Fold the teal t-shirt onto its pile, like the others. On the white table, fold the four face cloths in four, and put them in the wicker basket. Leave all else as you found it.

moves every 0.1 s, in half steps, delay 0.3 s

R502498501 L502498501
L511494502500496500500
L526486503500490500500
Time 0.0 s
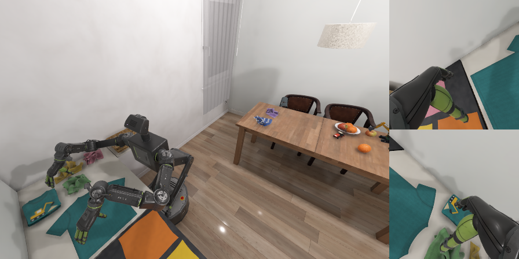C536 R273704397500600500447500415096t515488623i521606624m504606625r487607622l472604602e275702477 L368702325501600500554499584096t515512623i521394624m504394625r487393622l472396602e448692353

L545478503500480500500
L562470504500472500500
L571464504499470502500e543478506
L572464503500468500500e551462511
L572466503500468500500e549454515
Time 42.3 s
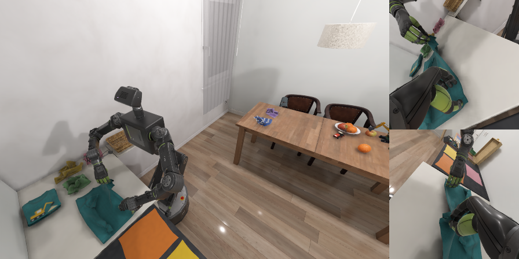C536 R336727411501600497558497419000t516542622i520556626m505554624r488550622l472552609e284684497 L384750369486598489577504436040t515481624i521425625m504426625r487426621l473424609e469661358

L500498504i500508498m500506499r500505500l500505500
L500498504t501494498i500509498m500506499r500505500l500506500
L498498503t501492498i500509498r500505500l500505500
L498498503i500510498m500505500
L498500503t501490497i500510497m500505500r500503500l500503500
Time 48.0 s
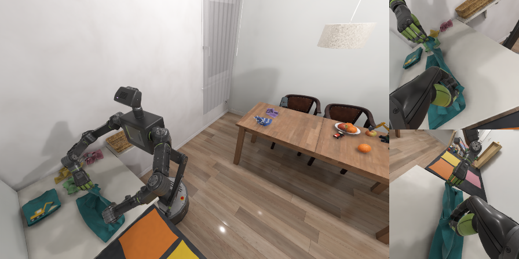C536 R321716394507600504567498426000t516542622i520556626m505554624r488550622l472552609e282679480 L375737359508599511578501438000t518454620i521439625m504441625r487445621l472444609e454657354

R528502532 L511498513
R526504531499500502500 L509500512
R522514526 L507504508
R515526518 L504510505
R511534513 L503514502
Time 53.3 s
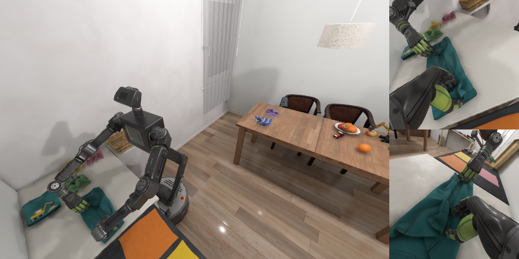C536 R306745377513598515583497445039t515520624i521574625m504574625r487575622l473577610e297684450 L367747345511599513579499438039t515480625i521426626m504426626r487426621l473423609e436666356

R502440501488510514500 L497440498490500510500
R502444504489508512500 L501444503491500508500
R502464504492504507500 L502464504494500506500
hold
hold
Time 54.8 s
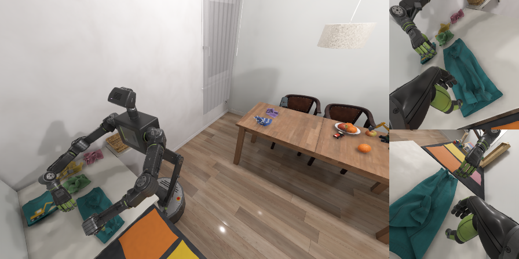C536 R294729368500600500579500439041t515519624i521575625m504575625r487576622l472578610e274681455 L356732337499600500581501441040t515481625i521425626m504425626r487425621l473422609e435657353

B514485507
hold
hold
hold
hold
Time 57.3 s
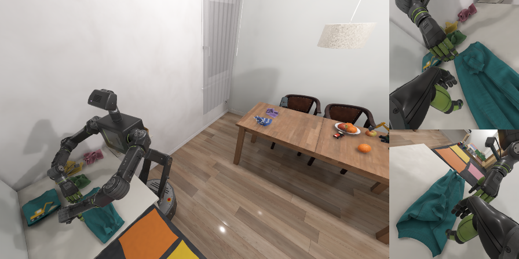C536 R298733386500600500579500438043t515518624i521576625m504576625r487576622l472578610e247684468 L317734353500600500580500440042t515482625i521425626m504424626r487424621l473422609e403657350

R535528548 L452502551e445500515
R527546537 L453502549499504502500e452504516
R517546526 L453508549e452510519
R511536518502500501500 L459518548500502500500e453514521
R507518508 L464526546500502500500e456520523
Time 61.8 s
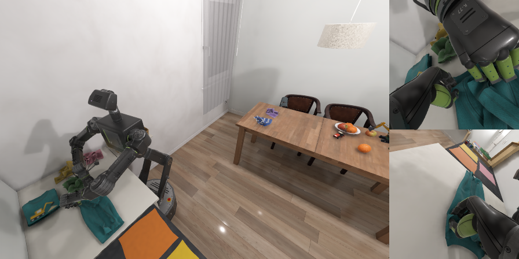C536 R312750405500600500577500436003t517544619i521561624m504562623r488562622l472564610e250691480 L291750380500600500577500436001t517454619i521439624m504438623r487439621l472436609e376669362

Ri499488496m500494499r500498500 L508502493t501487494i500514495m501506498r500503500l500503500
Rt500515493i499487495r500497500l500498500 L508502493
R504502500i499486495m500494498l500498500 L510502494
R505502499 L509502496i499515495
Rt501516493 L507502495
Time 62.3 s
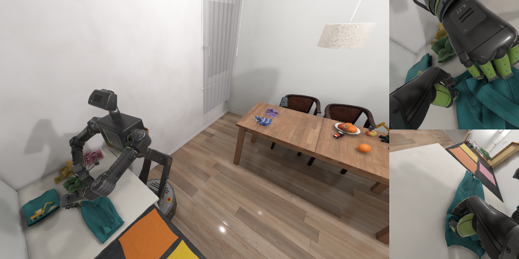C536 R312750404500600500577500436002t518544620i521561625m504560624r488559622l472561610e250692479 L292750379500600500577500436000t518454620i521439625m504441624r487443622l472441609e377669361

Rm501494498r500499500l500499500 L506502497t500486494
Lr500501500l500501500
Lm500505499
Lt500485493i499516494m500506498
Lr500501500l500501500
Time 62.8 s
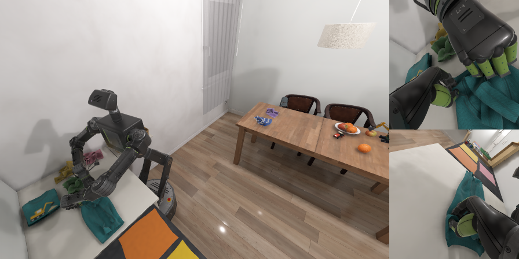C536 R312750404500600500577500436001t518544620i521561625m504560624r488557622l472558610e250692479 L293750378500600500577500436000t518454620i521439625m505441624r487444621l472442609e378669361

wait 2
R506492501 L506492494
R509480501r500499500 L508480491e504482493
R516466493i499485495 L512466486m500506498e510472487
R522456485t501517493l500499500 L520456486e520466482
R531448479 L528448479e534464478
R536446474m500493497r500499500 L534444473r500501500l500501500e538464478
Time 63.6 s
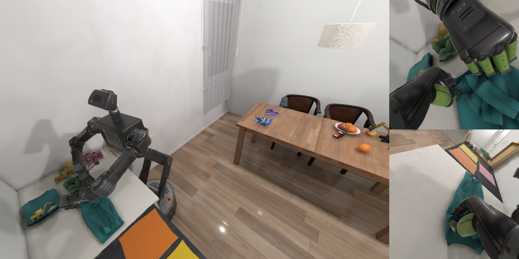C536 R313748404500600500577500436001t518544621i521561625m505560625r487556622l472558610e250692479 L294748377500600500577500436000t518454620i521439625m504442624r487445621l472443609e379667360

R541442469i500484494l500499500 L540442468e543462478
R545444466t501518491r500498500 L545444466e544464479
R547444463 L546444464e548468481
R549446464 L547446463e553472484
R549450464e523496428 L548450461e549474487
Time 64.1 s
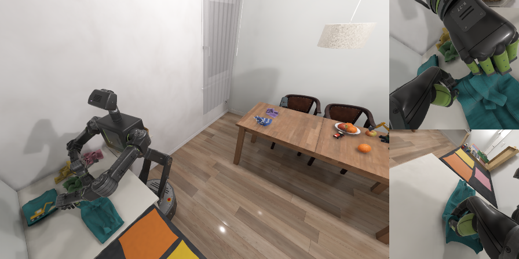C536 R322734397500600500577500436001t517544621i520561625m504559625r487555622l472557610e252692469 L303734370500600499577500436000t518454620i521439625m504442624r487446621l472444609e387657354

R549456464e526492432 L547456463e547478490
R545464466 L542464467e541484494
R539472472 L538474471e537490496
R523484484 L523484484e520494498
Rm500492497
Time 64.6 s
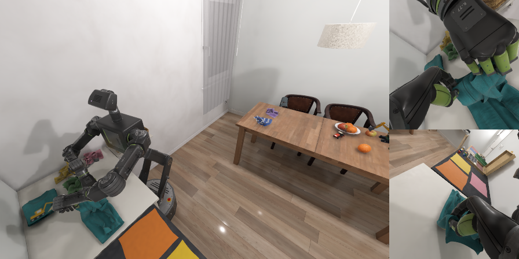C536 R334721387500600500577500436001t517544621i520561625m504559625r487554622l472556610e258692450 L315721360500600500577500436000t518454620i521439625m504442624r487446621l472444609e401649350

hold
hold
hold
hold
L499498502
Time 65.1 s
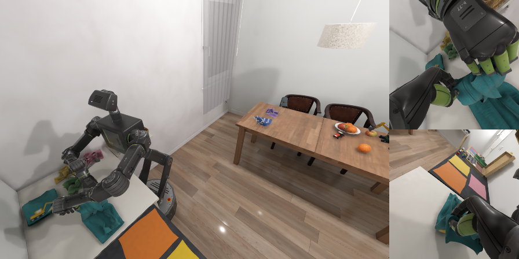C536 R338719383500600500577500436001t517544621i520561625m504559625r487554622l472556610e262692442 L319719357500600500577500436000t518454620i521439625m504442624r487446621l472444609e406648349

hold
hold
hold
hold
hold
hold
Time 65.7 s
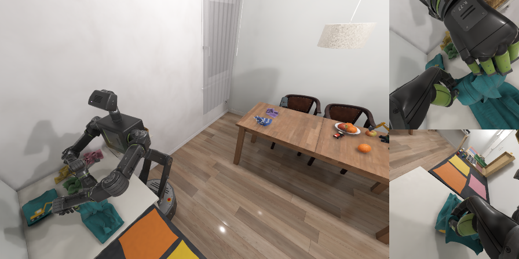C536 R338719383500600500577500436001t517544621i520561625m504559625r487554622l472556610e262692442 L319719357500600500577500436000t518454620i521439625m504442624r487446621l472444609e406648349

R517498487 L517500487
R534502473 L534502473
R545514466 L545514466
R546528464 L546528464
R545536466 L545538466e527524502
R542542467 L542542467e520522502
R540544470 L541544469
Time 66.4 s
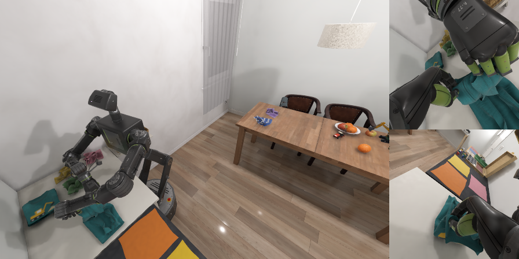C536 R345721377500600500577501436001t517544621i520561625m504559625r487554622l472556610e267693437 L325721351500600500576500436000t518454620i521439625m504442624r487446621l472444609e411649349

R539546472 L540546470
R538544471 L539542469
R535540472 L535538472
R530534476 L530534476
R523526484 L524526482498500499500
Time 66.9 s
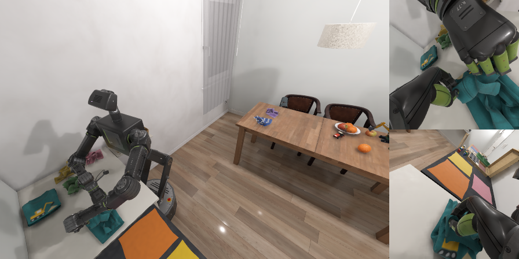C536 R356733368499600501577501436001t517544621i520561625m504559625r487554622l472556610e278697431 L337733341500600500577500436000t518454620i521439625m504442624r487446621l472444609e417656350

R514514492 L514512492
L504502498
hold
L498498503
hold
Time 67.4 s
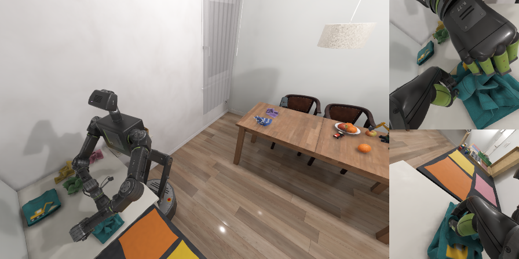C536 R362740363500600500577500436001t517544621i520561625m504559625r487554622l472556610e287700427 L343740336500600500577500436000t518454620i521439625m504442624r487446621l472444609e420662351

hold
hold
L498496503
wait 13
R501500503t501518492 L502500501i499517494
R502504501t500511495i500488496m500496498r500502500l500502500 L503504499t500492496i499512496m500503498r500497500l500497500
R504506498500504500500t498496501i500497499m500501500r500507500l500507500 L504506498t498506502i500503499m500497500r500492500l500493500
R506506497500508500500t498486503i500503500m500505500r500508499 L504504498t498516504i500497500m500493501r500491500l500492500e496500500
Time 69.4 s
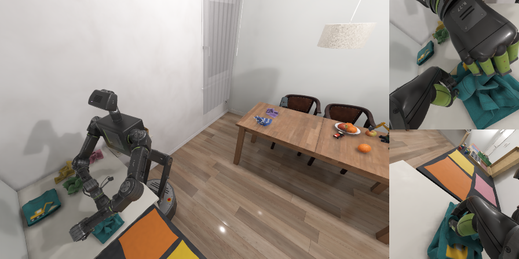C536 R362740363500600500577500436001t517544621i520561625m504559625r487554622l472556610e287700428 L343740336500600500577500436000t518454620i521439625m504442624r487446621l472444609e419662351

R506504497498510499500t498481503i500508500m500509500r500512500l500509500 L505504499t497521504i501492500m500490501r500490500l500489500e496498500
R506504497498510499500t498485502i501506500m500506500r500506500 L506504497i500493501m500494501l500493500
R507504495500508500500t499488500i501508500m500508500r500509500l501509500 L509506496t499511500i500492500m500493500r500492500l501491500
R511506493500508500500t500496500i500504500m500504500r500505500 L513506494t500504500i500496500m500496500l501495500
R515504490500508500500t500496500i500506500m500506500r500507500l500507500 L516504488t500504500i500495500m500494500r500494500l500494500
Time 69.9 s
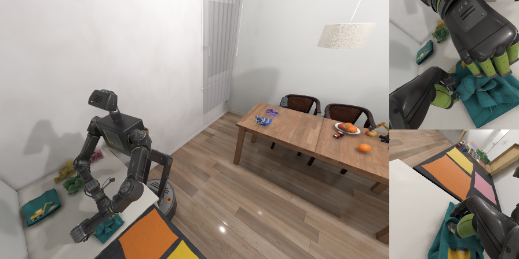C536 R364742362500600500574500432016t515532624i521563625m504564625r487563621l472564610e289701428 L344742335500600500577500436016t516467624i521437625m504436625r487437621l472435609e419662351

R520502486500508500500i500503500 L520502486m500497500
R522502483500510500500i500502500e521490480 L523502484i500498500m500498500
R525502480498510499500e519480472 L525502480i500499500l500499500
R525500480498508499500t501500500e518474469 L527502481
R527498481500508500500e520472470 L527500481
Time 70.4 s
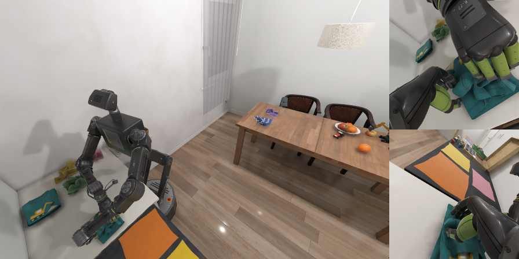C536 R367744359500600500568500427036t514521624i521572625m504573625r487573622l472574610e294701426 L348744332500600500577500436036t514478624i521427626m504427625r487427621l472425609e421664351

R525498480500510500500e523472469 L527500481
R525498480498510499500e523472472 L526498478
R525496480498508499500e525472473 L525496480
R525494480500508500500e527472474 L524494482
R522488483e526476478 L522488483i500501500
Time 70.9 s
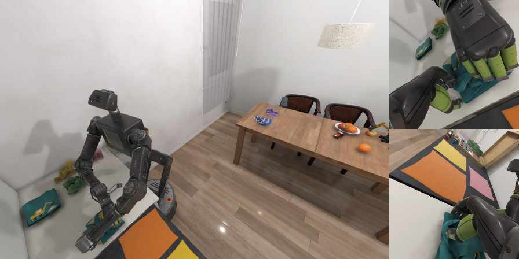C536 R374745353500600500562500421038t515521624i521573625m504574625r487574622l472575610e299695419 L355745326500600500577500436037t514479624i521426626m504427625r487427621l472425609e423664352

R517480487 L517478487
R510464494 L510464494
R501452503 L502452501
R492442509e479474488 L491444508
R486444513e470460485 L485444514e507468495
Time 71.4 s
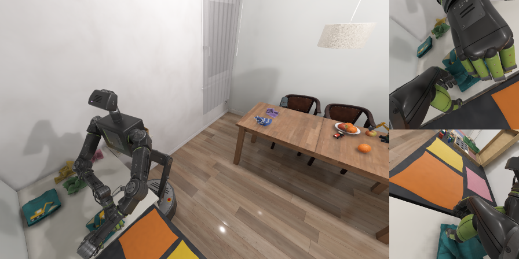C536 R381743347500600501557500418038t515521624i521573625m504574625r487574622l472575610e305688413 L361743321499600500577500436037t514479624i521427626m504427625r487427621l472425609e425664352

R487464511e478466487 L489464512
R494486506
R499498502500500500500 L501498503
R502498501
hold
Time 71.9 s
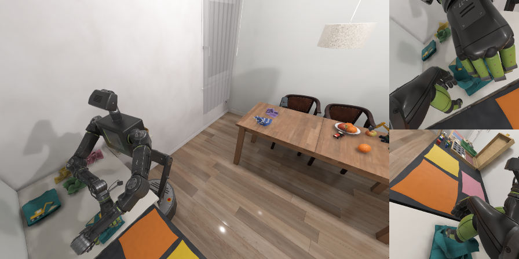C536 R379731349500600500557500418038t515521624i521573625m504574625r487574622l472575610e300681410 L360731322500600499576500436037t514479624i521427626m504427625r487427621l472425609e428657351

hold
hold
hold
hold
hold
R498496503t500499500i500501500l500501500 Lr500499500
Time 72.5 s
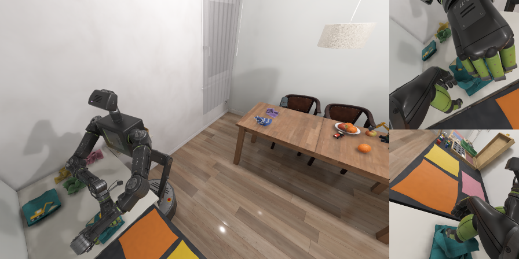C536 R379731349500600500557500418038t515521624i521573625m504574625r487574622l472575610e300681410 L360731322500600500577500436037t514479624i521427626m504427625r487427621l472425609e428657351

R489496507500498500500 L510494503500498500500
R475494511500496500500t500498500i500502500m500502500r500502500l500502500 L523490504500494500500t501501500i500499500m500499500l500499500
R460492516500492500500 L537482503500492500500
R452492523498490499500t500497500i500503500m500503500r500503500l500503500 L545478503500490500500m500499500r500499500
R447492524498488499500t500498500i500502500 L549478503500490500500t500501500
R447492524500488500500t500497500i500503500m500502500r500502500l501503500 L551478504500490500500i500499500m500499500l500499500
R447490524502488501500 L551478504500488500500
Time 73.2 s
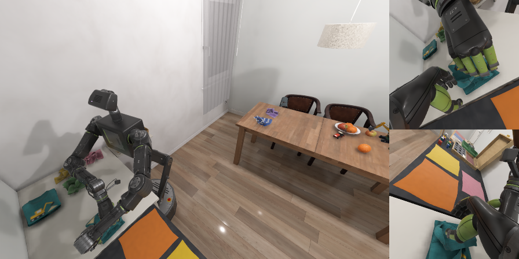C536 R374730350500600500560500420041t515519624i521575625m504575625r487575622l472577610e295681411 L364729322500600500579500438038t515480624i521427626m504426625r487426621l472424609e433656352

R447490524502488501500t500497500i500502500m500502500r500503500l500503500 L552480502500488500500t500501500i500499500m500499500r500499500l500499500e545482519
R446492522500490500500r500502500 L551480504500490500500
R448492523500490500500t500497500i500502500m500503500r500503500l500502500 L548482509500490500500
R447494524500488500500i500502500 L545490522501486498500
R448494523499488497500i500502500r500502500l500502500 L543494534500486500500
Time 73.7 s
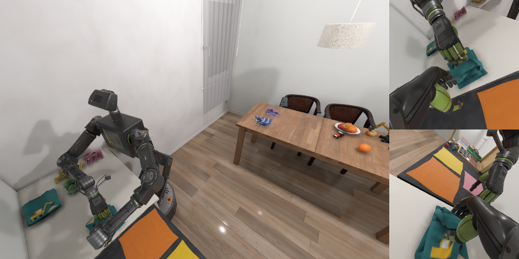C536 R360728356500600500568500427047t515516624i521578625m504578625r487578622l473581610e280680417 L378724322500600500585500447040t515481624i521425626m504425625r487425621l472423609e447652357

R450502522495490493500e451500536 L541496540500486500500
R451510520491492488500t500499500i500502500m501501500r500501500e452510546 L541498540500484500500
R452516519487492486500r500501500e457514551 L541498537500484500500
R453514517488490484500t500498500i500502500m500502500r500502500l500501500 L541496537500486500500
R453518517488490484500 L541498537500486500500
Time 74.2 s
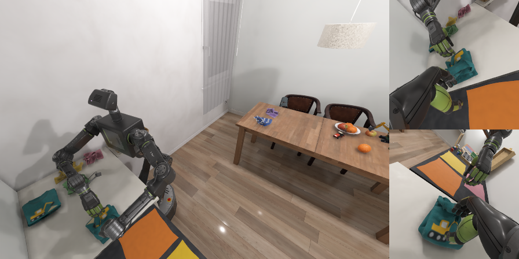C536 R347727362503600498575497434052t515513624i521580625m503581625r487581622l472584610e267678425 L391722328500600500590500457041t515481624i521425626m504425625r487424621l472423609e461650365

R454516515487492486500 L539498536500486500500
R461512515490494490500 L533496531502488501500
R473508510493494492500 L524496523502492501500
R485504505 L512498511
hold
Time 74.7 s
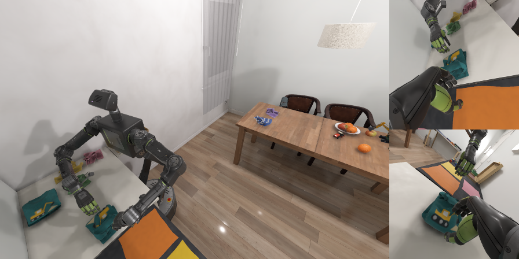C536 R335732365517598488579479442056t515511624i521582625m504582625r487583622l472585610e256682440 L402722337500600499596500470041t515481624i521425626m504425625r487424621l472423609e474649378

L499498502
R501498503498500499500
hold
hold
hold
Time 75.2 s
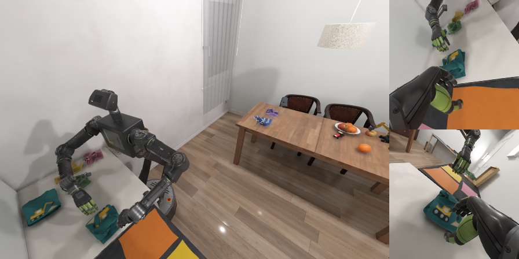C536 R331733366521597486579475445056t515511624i521582625m504583625r487583622l472585610e255683444 L405722340499600500597501474041t515481624i521425626m504425625r487424621l472423609e477649381

hold
R504504498
R510510494498500496500
R517518491495500493500
R519524488495500493500
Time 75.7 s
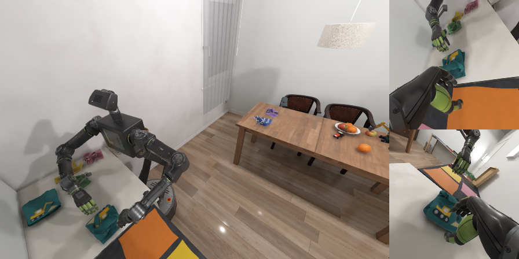C536 R332733366521597485579474445056t515511624i521582625m504583625r487583622l472585610e255683444 L405722340499600500597501474041t515481624i521425626m504425625r487424621l472423609e477649381

R522528485495500493500
R519530488495500493500
R514532492
R506534497
R503530499
